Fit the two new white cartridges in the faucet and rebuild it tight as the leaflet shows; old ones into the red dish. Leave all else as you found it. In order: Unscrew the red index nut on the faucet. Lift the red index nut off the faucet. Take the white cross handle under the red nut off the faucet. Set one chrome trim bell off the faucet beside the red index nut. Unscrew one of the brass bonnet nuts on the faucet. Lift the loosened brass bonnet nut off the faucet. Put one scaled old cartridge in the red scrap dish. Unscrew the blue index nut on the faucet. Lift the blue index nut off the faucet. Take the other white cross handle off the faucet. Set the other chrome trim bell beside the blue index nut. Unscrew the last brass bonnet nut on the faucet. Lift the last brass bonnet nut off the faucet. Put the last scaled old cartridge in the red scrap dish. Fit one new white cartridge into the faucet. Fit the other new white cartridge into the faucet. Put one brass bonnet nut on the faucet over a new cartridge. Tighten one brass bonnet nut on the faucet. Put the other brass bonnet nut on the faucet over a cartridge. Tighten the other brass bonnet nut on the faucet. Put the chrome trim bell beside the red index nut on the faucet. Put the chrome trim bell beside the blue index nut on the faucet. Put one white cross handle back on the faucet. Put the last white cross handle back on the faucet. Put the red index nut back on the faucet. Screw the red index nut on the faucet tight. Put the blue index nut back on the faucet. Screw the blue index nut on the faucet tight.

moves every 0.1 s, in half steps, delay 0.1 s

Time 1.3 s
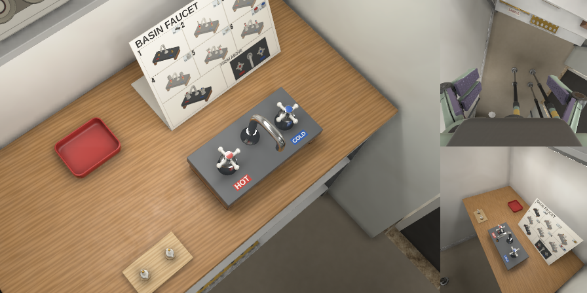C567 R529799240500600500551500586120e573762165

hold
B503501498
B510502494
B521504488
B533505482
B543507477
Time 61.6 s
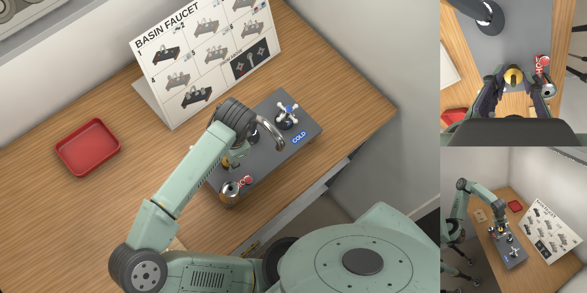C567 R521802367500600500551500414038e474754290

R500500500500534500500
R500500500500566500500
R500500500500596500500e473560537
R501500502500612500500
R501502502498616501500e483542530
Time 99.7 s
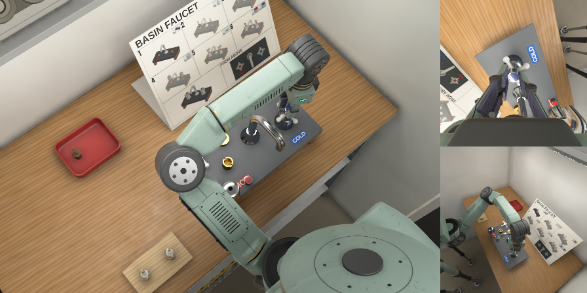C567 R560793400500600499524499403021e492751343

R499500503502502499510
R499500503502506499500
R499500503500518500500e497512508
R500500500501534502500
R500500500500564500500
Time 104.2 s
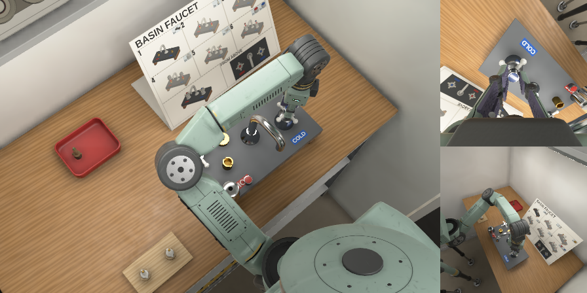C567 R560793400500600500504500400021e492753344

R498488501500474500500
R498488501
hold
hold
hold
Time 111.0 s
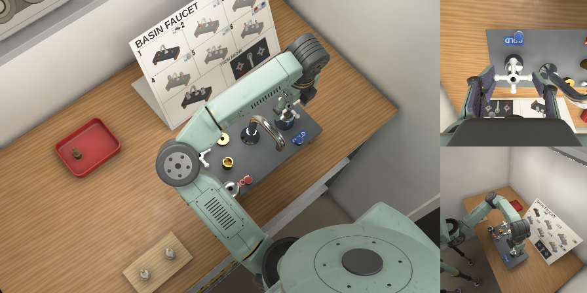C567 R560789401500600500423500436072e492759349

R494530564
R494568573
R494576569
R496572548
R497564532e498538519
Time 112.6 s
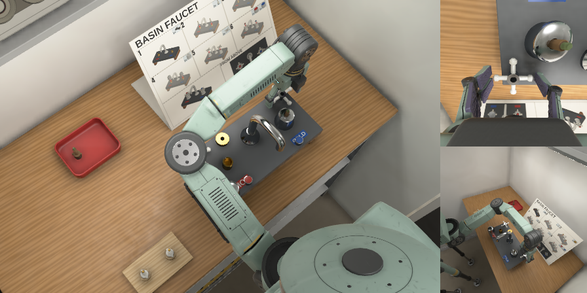C567 R558810419500600500423500436082e495770358

hold
R500490500
R499472498
R502454486
R504442465
R504448441
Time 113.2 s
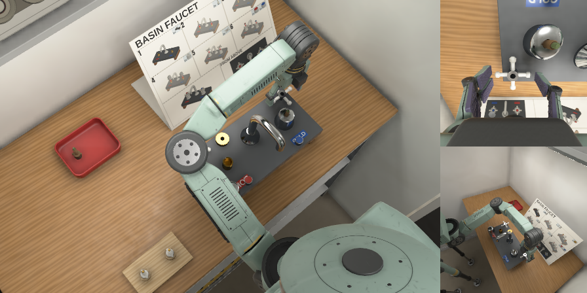C567 R559803417500600500423500436082e495765356

R505464421
R506494422
R505522445
R503540468
R500542487
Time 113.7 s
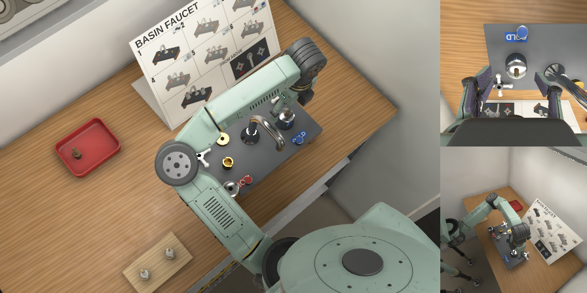C567 R559800400500600501423500436082e489764349

R500532496e494522505
R500516500
hold
hold
hold
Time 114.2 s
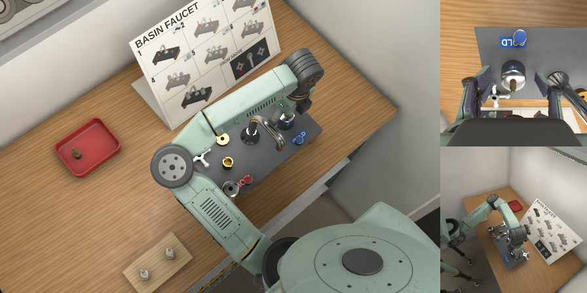C567 R560805400500600500423500436082e488767349

R500500500500500500460
R500500500500500500460
R500500500500500500460
R500500500500500500461
hold
hold
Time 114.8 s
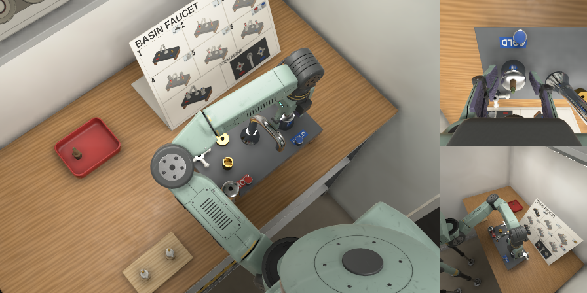C567 R560805400500600500423500436053e488767349

hold
hold
hold
hold
R500488500
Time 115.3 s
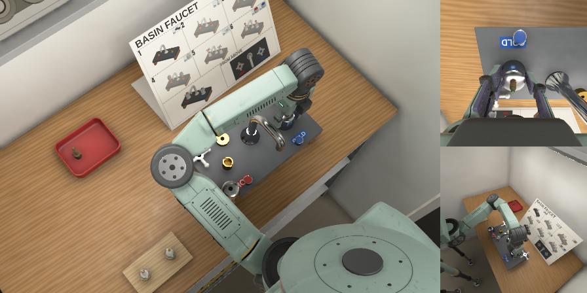C567 R560805400500600500423500436045e488767349

R500466500
R500444500
R500430500
R502422499
R503420501
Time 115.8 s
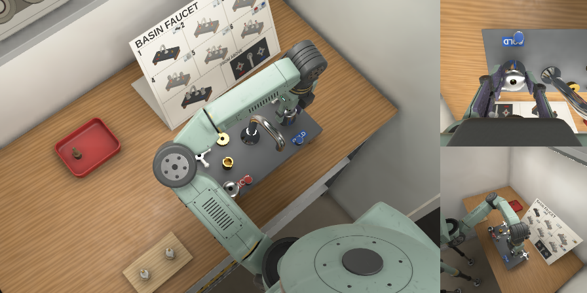C567 R559794400500600500423500436045e491760348

R522440496
R559474488
R582520482e537492532
R582558482e527512536
R562580487
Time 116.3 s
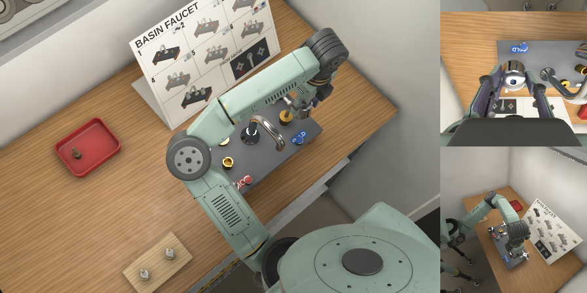C567 R572787397499600500423500436045e499755353

R538586491
R520576495
R505554497
R502530499
R499512498
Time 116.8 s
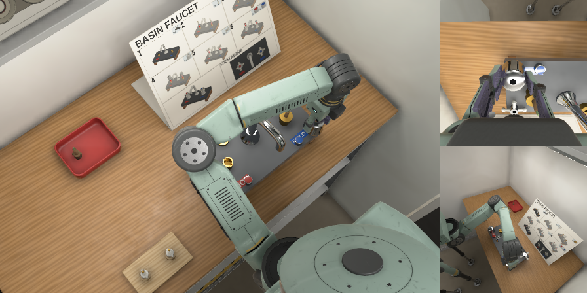C567 R579805395500600500423500436045e499761357

R500502500
hold
hold
R500502500500500500510
hold
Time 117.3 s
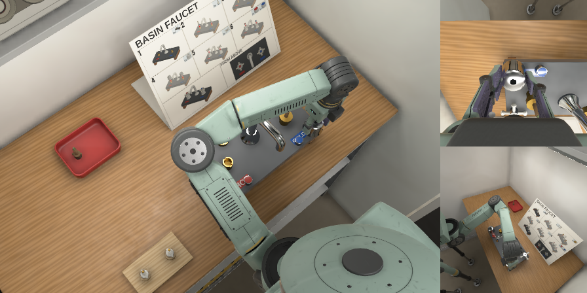C567 R579805395500600500423500436046e499761357

R500500500
hold
R500488500
R500468500
R500452500500516500500
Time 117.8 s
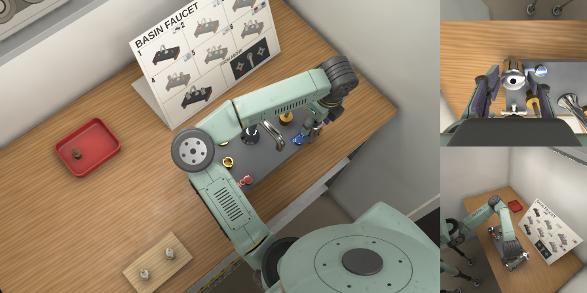C567 R579803395500600500423500436055e499760356

R498448501500544500500e509502509
R492454502500572500500e506520517
R480458505500594500500e502528519
R470462507501606502500e495512503
R459468510500612500500e487496486
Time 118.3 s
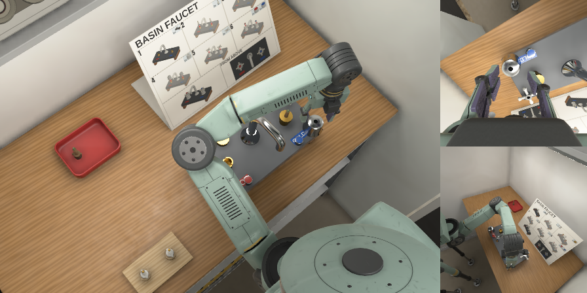C567 R575791396500600500400500496055e499762358

R452480511500610500500e481492478
R448488511500612500500e477494473
R450504512501612502500e474496472
R454520510501610502500e473502475
R464532508501610502500e475516483
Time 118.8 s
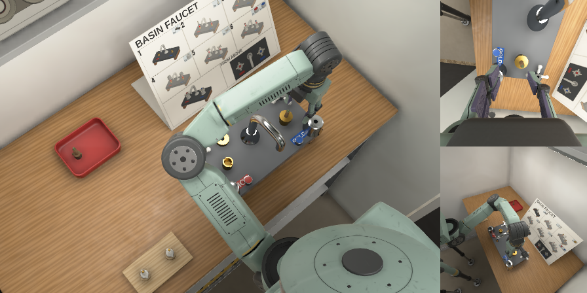C567 R563790399500600500441500581055e493762352

R478542504500610500500e479518488
R488542503500602500500e486516493
R496536502500590500500e490504492
R498534501500566500500e493506494
R500536500500532500500
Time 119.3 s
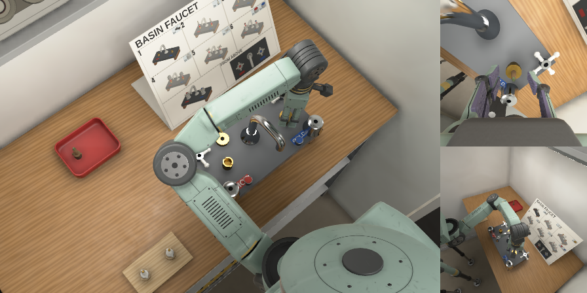C567 R560799400500600500519500598055e489765350

R500532500500510500500
R500518500
hold
hold
hold
R500498500500498500469
